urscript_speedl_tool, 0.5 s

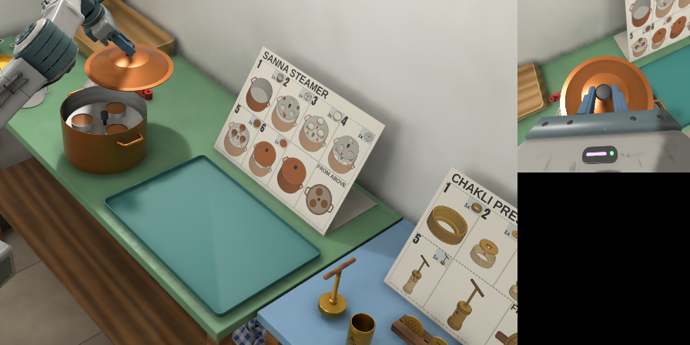R -249 1006 1683, 60 76 23, 35 1 -94, 29. Camera 1271, 5 64 77, 100 -8 0

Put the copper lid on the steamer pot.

speedl(in_tool([-0.198, 0.029, -0.106, 0.00, 0.00, 0.00]), a=5)
rq_move(211)
